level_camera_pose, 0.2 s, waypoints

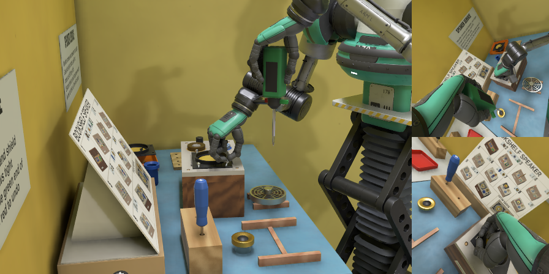R 44 449 1219, 0 100 0, -90 0 -43, 0, tips 18 35 107, 19 54 107, 7 44 67, -10 42 60, -22 40 54. L 146 198 1068, 0 100 0, 87 0 -49, 36, tips 16 -21 124, 21 -71 126, 4 -71 125, -12 -68 122, -28 -66 109. Base. Camera 593, 0 30 96, 100 2 0
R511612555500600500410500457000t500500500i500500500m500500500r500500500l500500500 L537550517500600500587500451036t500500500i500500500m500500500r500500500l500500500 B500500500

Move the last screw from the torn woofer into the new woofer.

R511613555t500503499i500498498 L537549517500600500587500451020t500462486i499522494m500514495r500506498
